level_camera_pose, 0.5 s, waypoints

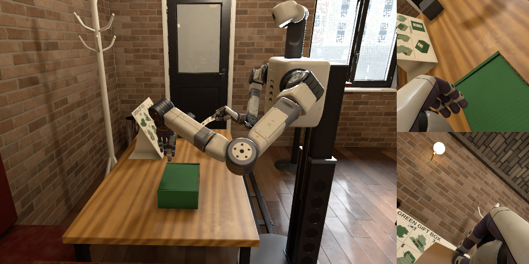R 91 416 1469, -94 34 3, -34 -94 2, 0, tips 15 40 124, 17 51 125, 6 45 63, -10 43 56, -22 42 51. L -112 434 962, -1 99 -14, -3 -14 -99, 50, tips 15 -14 124, 21 -79 125, 4 -79 125, -12 -80 122, -27 -82 109. Base. Camera 1413, 0 33 95, 100 0 0
R523604617406534503466406502000t500500500i500500500m500500500r500500500l500500500 L472609491499599486497486401050t500500500i500500500m500500500r500500500l500500500 B500500500

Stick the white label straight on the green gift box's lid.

Rt501508497i501489496 B500617500
